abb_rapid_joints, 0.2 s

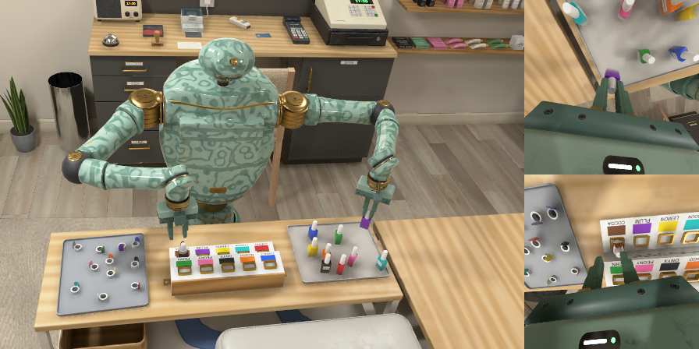R joints 88 41 -80 118 123 -117 106, 431 -134 124, 1 0 -100, -17 99 0, 30. L joints 83 91 -74 115 125 -111 27, 379 483 133, 1 0 -100, -54 -84 -1, 14. Torso joints 319. Base. Camera 1553 -163 1268, -76 18 -62, 15 98 9
T_ROB_R: MoveAbsJ [87.7,40.7,-79.8,117.9,123.3,-117.4,105.9], vmax, fine, tool0;
T_ROB_R: g_MoveTo 30.0;
T_ROB_L: MoveAbsJ [83.5,91.1,-74.1,115.0,125.5,-110.8,27.5], vmax, fine, tool0;
T_ROB_L: g_MoveTo 13.8;
Set_torso [319.5];
Set_base [0.0,0.0,0.0];

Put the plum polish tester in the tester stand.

T_ROB_R: MoveAbsJ [86.3,49.6,-77.8,123.5,124.8,-117.8,105.2], vmax, fine, tool0;
T_ROB_L: MoveAbsJ [87.2,86.7,-70.6,118.3,134.3,-121.0,42.9], vmax, fine, tool0;
T_ROB_L: g_MoveTo 0.0;
Set_base [-0.1,0.0,0.0];
